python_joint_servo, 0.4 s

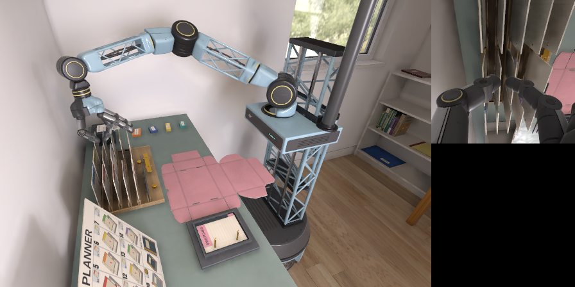R joints 34 65 65 66 -49 84 -159, 867 -48 199, -11 10 -99, -99 -3 11, 7, tips 0 -16 176, 30 124 157, 0 14 178, -30 124 157. Torso joints 497. Base. Camera 728 865 717, -31 -78 -55, -94 35 3
arm.servo_j([0.590, 1.133, 1.132, 1.152, -0.851, 1.458, -2.777])
arm.gripper.move(0.007)
arm.move_thumb(0.000, -0.016, 0.176)
arm.move_index(0.030, 0.124, 0.157)
arm.move_middle(0.000, 0.014, 0.178)
arm.move_ring(-0.030, 0.124, 0.157)
torso.move(0.497)
base.move(0.000, 0.000, 0.000)

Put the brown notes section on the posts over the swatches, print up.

arm.servo_j([0.592, 1.139, 1.134, 1.158, -0.860, 1.449, -2.771])
